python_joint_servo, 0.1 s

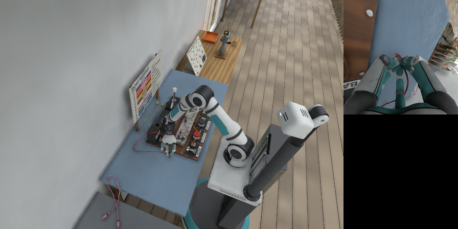R joints 16 48 108 37 55 -105, 481 13 858, -21 57 -79, 56 73 38, 7, tips 0 -10 145, 9 -2 144, 9 8 145, -9 8 145, -10 -3 145. Torso joints 735. Base. Camera 215 752 2196, 22 -62 -76, -93 -37 4
arm.servo_j([0.272, 0.834, 1.881, 0.651, 0.961, -1.825])
arm.gripper.move(0.007)
arm.move_thumb(0.000, -0.010, 0.145)
arm.move_index(0.009, -0.002, 0.144)
arm.move_middle(0.009, 0.008, 0.145)
arm.move_ring(-0.009, 0.008, 0.145)
arm.move_little(-0.010, -0.003, 0.145)
torso.move(0.735)
base.move(0.000, 0.000, 0.000)

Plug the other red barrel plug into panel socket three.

arm.servo_j([0.319, 0.823, 1.948, 0.815, 0.913, -2.174])
arm.gripper.move(0.000)
arm.move_thumb(0.000, -0.008, 0.143)
arm.move_index(0.005, -0.002, 0.142)
arm.move_middle(0.003, 0.005, 0.142)
arm.move_ring(-0.003, 0.004, 0.141)
arm.move_little(-0.004, -0.002, 0.142)
